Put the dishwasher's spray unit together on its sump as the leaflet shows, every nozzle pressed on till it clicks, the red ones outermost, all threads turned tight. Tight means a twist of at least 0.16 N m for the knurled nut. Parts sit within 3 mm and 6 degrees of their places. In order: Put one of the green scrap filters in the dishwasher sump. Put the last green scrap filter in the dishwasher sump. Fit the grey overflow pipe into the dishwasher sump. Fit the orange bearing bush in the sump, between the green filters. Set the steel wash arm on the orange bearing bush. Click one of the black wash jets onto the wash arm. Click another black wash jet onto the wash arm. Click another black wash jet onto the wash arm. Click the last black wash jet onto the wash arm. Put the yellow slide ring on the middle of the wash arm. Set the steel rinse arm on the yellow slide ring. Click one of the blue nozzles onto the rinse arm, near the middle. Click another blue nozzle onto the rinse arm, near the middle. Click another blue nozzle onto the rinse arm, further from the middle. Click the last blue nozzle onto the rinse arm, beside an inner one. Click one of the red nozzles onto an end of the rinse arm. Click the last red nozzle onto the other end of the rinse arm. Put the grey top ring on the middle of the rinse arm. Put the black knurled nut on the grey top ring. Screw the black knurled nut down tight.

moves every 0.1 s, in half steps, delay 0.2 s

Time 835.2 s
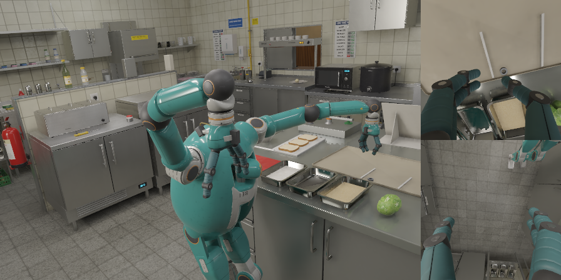C519 R500589431499600501563500578126t500425646i512574647m488574647e453556482 L691664639500600500537500407036t500528646i512474646m488474647e617610650

L494520465
L491542455
L491560449
L491572455
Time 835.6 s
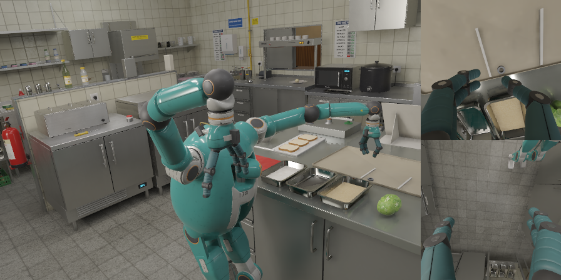C519 R500589431499600501563500578126t500425646i512574647m488574647e453556482 L690666636500600500537500407036t500528646i512474646m488474647e617611650

L494574465
L496564477
L497548490
L498526496
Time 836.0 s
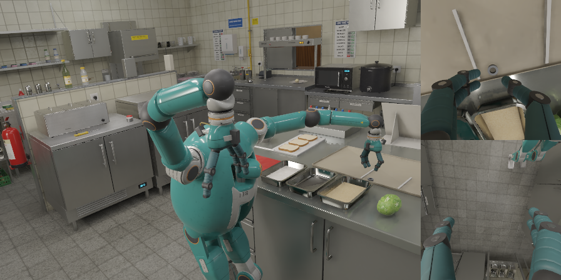C519 R500589431499600501563500578126t500425646i512574647m488574647e453556482 L688683625500600500537500407036t500528646i512474646m488474647e618617649

hold
hold
hold
L498512500
L498526498
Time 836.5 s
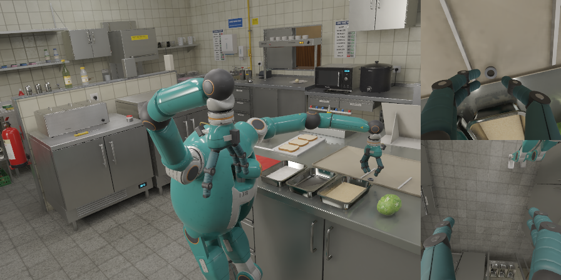C519 R500589431499600501563500578126t500425646i512574647m488574647e453556482 L688687624500600500537500407036t500528646i512474646m488474647e618620649

L498532498
L500530498
R500500500 L500524498
L500518500
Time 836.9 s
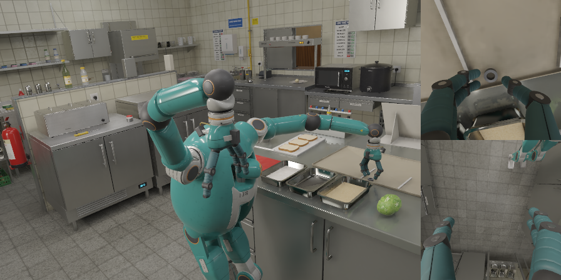C519 R500589431499600501563500578126t500425646i512574647m488574647e453556482 L688692624500600500537500407036t500528646i512474646m488474647e618622648

hold
hold
L500500500
hold
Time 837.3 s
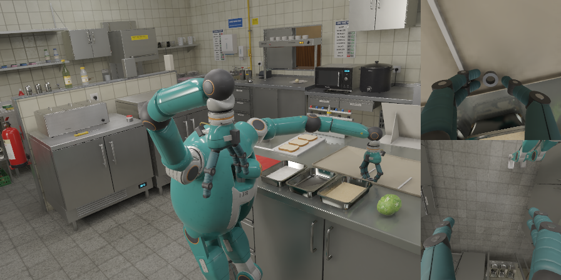C519 R500589431499600501563500578126t500425646i512574647m488574647e453556482 L688696624500600500537500407036t500528646i512474646m488474647e618624648

hold
L500502500
L500506500
Lm500499500
hold
Li500499501
hold
Lt500496500i500503501m500503501
L498500500t500495500i500504500m500504500
L498498498t500495500i500505500m500505500
Lt500495500i500505500m500505500
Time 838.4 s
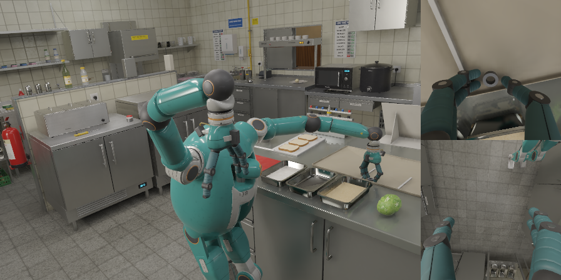C519 R500589431499600501563500578126t500425646i512574647m488574647e453556482 L688696624500600500537500407034t500526646i512475647m488475647e618624648

Lt500495500i500505500m500505500
Lt500495500i500505500m500505500
Lt500495500i500505500m500505500
L500502500t500500499i500500499m500505500
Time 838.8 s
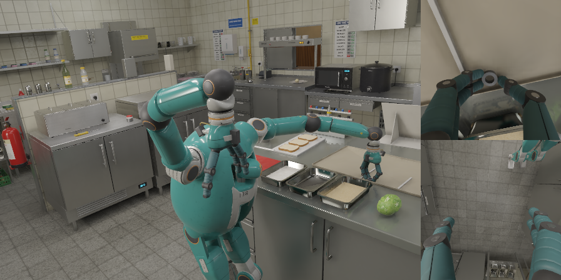C519 R500589431499600501563500578126t500425646i512574647m488574647e453556482 L687695624500600500537500407022t500520646i512480647m488480647e618623648

Lt500497499i500502499m500502499
Lt500493497i500505498m500503498
Lt500494498i500503499m500501499
hold
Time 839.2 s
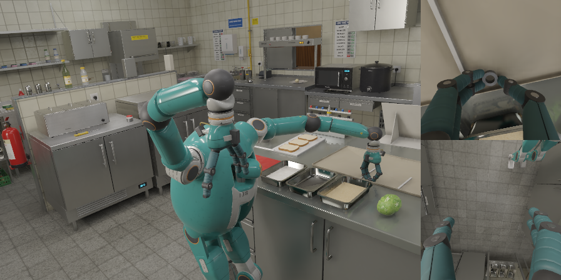C519 R500589431499600501563500578126t500425646i512574647m488574647e453556482 L687696624500600500537500407020t500519645i512481646m488482646e618623648

Lt500496499m500502499
L500486500m500503499
L500462500
L500434500
L496414500
L487404493
